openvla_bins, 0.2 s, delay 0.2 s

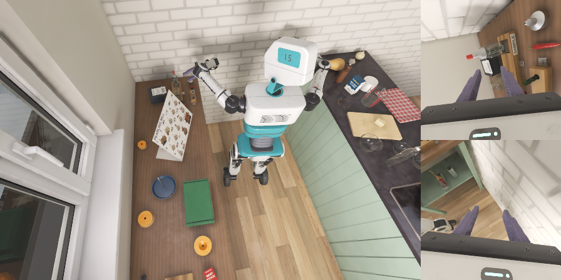R 480 -646 1668, -53 31 79, 50 -64 59, 64. L -196 -516 1622, -88 31 35, 46 47 75, 52. Base. Camera 1306, 0 -50 -87

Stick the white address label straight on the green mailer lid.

128 128 128 128 128 128 128 93 144 123 133 122 116 103 128 128 128
